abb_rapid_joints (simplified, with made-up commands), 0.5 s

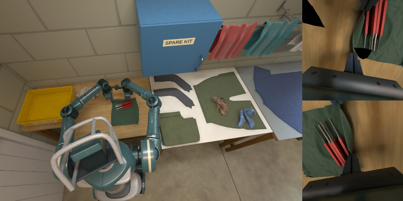R joints 97 12 -112 59 -67 78 130, 558 -72 33, -10 5 -99, 99 5 -10, 2. L joints 83 14 -82 61 89 -92 -41, 554 63 45, -10 -10 -99, -99 -4 10, 2. Torso joints 322. Base. Camera -56 -201 1080, 49 -6 -87, -9 -100 2
T_ROB_R: MoveAbsJ [96.8,11.7,-112.0,59.4,-66.9,78.1,130.4], v10, fine, tool0;
T_ROB_R: g_MoveTo 2.2;
T_ROB_L: MoveAbsJ [83.0,14.3,-82.0,61.3,88.9,-92.1,-40.6], v10, fine, tool0;
T_ROB_L: g_MoveTo 1.6;
Set_torso [322.2];
Set_base [0.0,0.0,0.0];

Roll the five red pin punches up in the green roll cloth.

T_ROB_R: MoveAbsJ [98.4,12.4,-110.6,60.5,-63.1,84.0,130.9], v80, fine, tool0;
T_ROB_R: g_MoveTo 0.0;
T_ROB_L: MoveAbsJ [84.0,14.5,-80.2,62.3,93.1,-98.0,-38.7], v80, fine, tool0;
T_ROB_L: g_MoveTo 0.0;
